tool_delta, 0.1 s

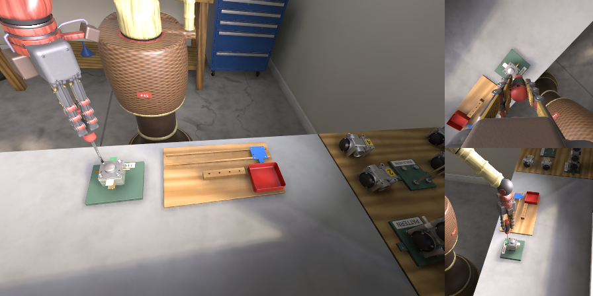R -268 350 329, -3 100 0, -81 -3 59, 31. Camera 601, 10 77 63, 99 -13 0

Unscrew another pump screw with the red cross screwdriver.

R499500502501501436491
